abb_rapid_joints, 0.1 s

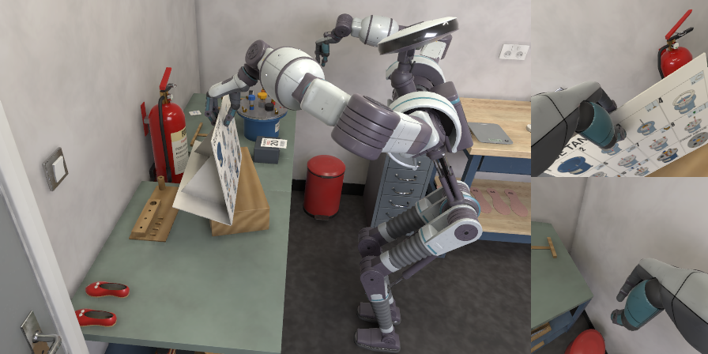R joints 107 110 -71 110 65 -70 56, 493 -786 268, 4 -2 -100, 63 -77 4, 9, tips 21 37 153, 23 79 155, 9 54 93. L joints -9 121 57 118 80 -72 68, 695 283 398, 5 1 -100, -98 -18 -5, 0, tips 21 -48 152, 30 -66 154, 6 -66 153. Torso joints 401. Base. Camera 303 1441 1006, 17 -81 -56, -97 -23 3
T_ROB_R: MoveAbsJ [107.1,110.1,-70.8,109.7,65.5,-70.2,55.8], vmax, fine, tool0;
T_ROB_R: g_MoveTo 8.8;
T_ROB_R: Set_thumb [21.4,37.5,153.4];
T_ROB_R: Set_index [23.4,79.2,154.6];
T_ROB_R: Set_middle [8.8,54.1,92.6];
T_ROB_L: MoveAbsJ [-9.4,120.6,56.8,118.2,80.1,-72.4,67.6], vmax, fine, tool0;
T_ROB_L: g_MoveTo 0.0;
T_ROB_L: Set_thumb [21.4,-48.3,152.3];
T_ROB_L: Set_index [29.5,-66.3,153.9];
T_ROB_L: Set_middle [5.8,-66.5,153.2];
Set_torso [401.5];
Set_base [0.0,0.0,0.0];

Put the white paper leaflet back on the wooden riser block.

T_ROB_R: MoveAbsJ [107.1,110.0,-70.6,110.1,65.2,-70.6,56.1], vmax, fine, tool0;
T_ROB_R: g_MoveTo 9.0;
T_ROB_R: Set_thumb [21.7,37.3,153.6];
T_ROB_R: Set_index [23.0,78.7,154.7];
T_ROB_R: Set_middle [8.8,53.9,93.1];
T_ROB_L: MoveAbsJ [-9.3,120.1,56.8,118.2,80.0,-72.2,67.3], vmax, fine, tool0;
T_ROB_L: Set_thumb [23.5,-64.4,146.0];
T_ROB_L: Set_index [29.1,-54.2,149.0];
T_ROB_L: Set_middle [6.3,-59.9,149.8];
Set_base [2.6,-15.4,-1.9];
